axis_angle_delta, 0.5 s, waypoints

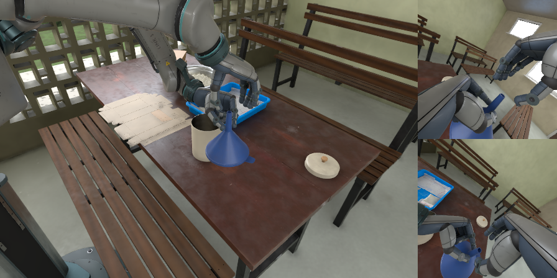R 620 190 324, 0 -1 -100, 79 61 0, 48, tips 15 15 122, 21 79 123, 4 79 123, -12 80 120, -28 81 106. L 616 194 258, 40 -86 -32, -90 -43 1, 1, tips 15 -30 122, 16 -58 121, 7 -33 72, -8 -29 66, -17 -30 59. Camera 670 -323 624, -15 77 -62, 98 20 1

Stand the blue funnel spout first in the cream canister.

right position: -0.4 -0.2 -3.5; rotation: 0.93 -0.37 0.04 0.7; gripper: 1.8; thumb: 0.0 1.3 0.0; index: 0.0 -2.0 -0.1; middle: 0.0 -1.9 0.0; ring: 0.0 -2.0 0.0; little: 0.0 -2.0 0.2
left position: 0.0 0.0 0.0; gripper: 0.0; thumb: 0.1 -0.8 -0.2; index: 0.1 0.7 -0.2; middle: 0.0 0.0 0.0; ring: 0.0 0.1 -0.1; little: 0.1 0.0 0.1
